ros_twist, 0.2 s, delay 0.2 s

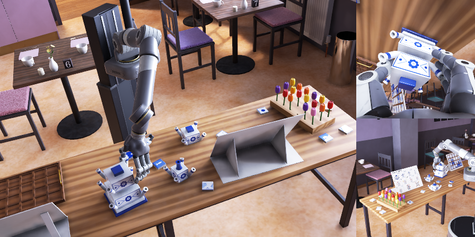R 533 -527 162, -15 -30 -94, 98 -13 -12, 107, tips 0 -68 176, 30 48 179, 0 62 178, -30 68 177. Base. Camera 1495 -1248 1296, -53 59 -60, 79 60 -10

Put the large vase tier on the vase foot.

twist: {linear: {x: -0.001, y: 0.002, z: -0.050}, angular: {x: 0.00, y: 0.00, z: 0.00}}
gripper: {position: 0.092}
thumb: {thumb_x: 0.000, thumb_y: 0.000, thumb_z: 0.000}
index: {index_x: 0.000, index_y: 0.000, index_z: 0.000}
middle: {middle_x: 0.000, middle_y: 0.000, middle_z: 0.000}
ring: {ring_x: 0.000, ring_y: 0.000, ring_z: 0.000}
cmd_vel: {linear: {x: 0.000, y: 0.000}, angular: {z: 0.00}}
